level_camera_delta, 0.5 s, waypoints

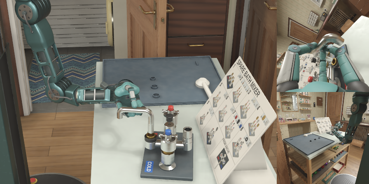R -19 788 1291, 26 5 -97, -1 100 5, 10, tips 0 -26 151, 6 3 152, -7 4 146. Base. Camera 956, 0 48 88, 100 1 0

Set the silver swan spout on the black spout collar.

R498506501502499500490t500529484i489480487m507484491 B500500500
